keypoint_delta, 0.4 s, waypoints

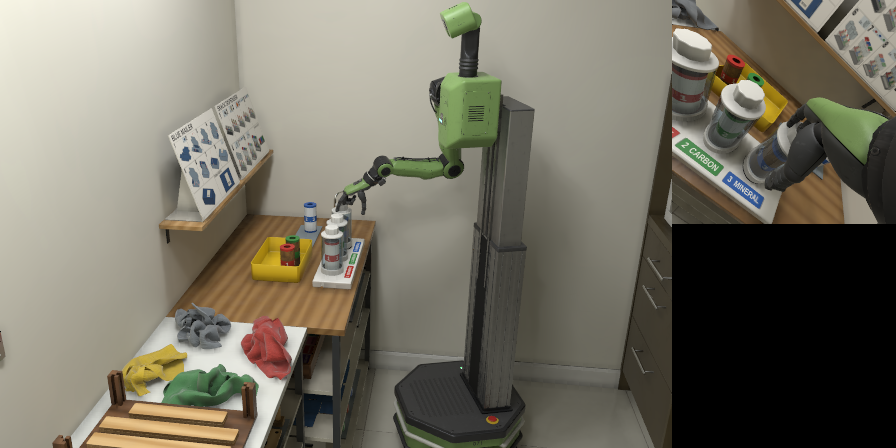R 56 946 2548, -10 99 5, -99 -10 2, 59, tips 15 0 124, 16 104 123, 6 43 74, -10 40 66. Base. Camera 1141, 0 37 93, 100 1 0

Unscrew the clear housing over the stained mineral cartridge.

R537505515472500493506498492t500500500i503482504m500500500r500500499 B500500501
